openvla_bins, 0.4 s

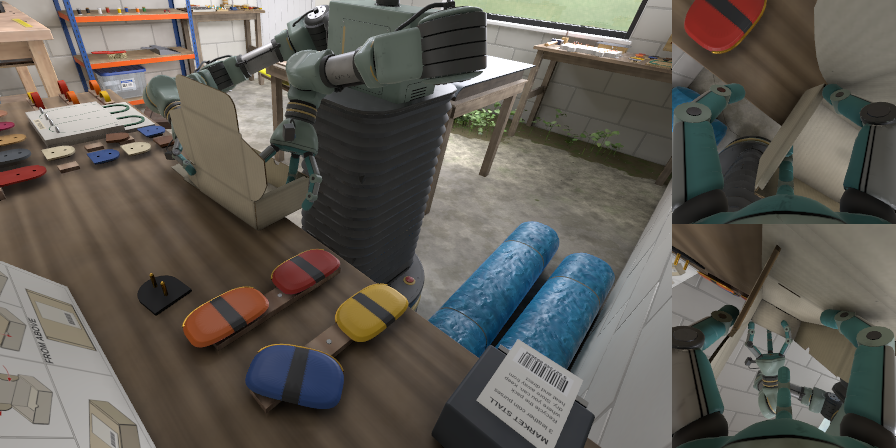R -280 -145 823, 63 74 -22, 68 -39 62, 102, tips 0 -62 146, 46 27 146, -53 31 147. L -104 -54 701, -22 97 10, -86 -14 -50, 93, tips 0 56 147, 49 -28 147, -46 -22 146. Base. Camera 1242, 6 -80 -59

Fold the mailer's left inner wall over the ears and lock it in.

128 128 128 128 128 128 234 128 128 128 128 128 128 128 128 128 128 136 136 128 129 128 169 128 128 128 128 128 128 126 124 128 128 128 128
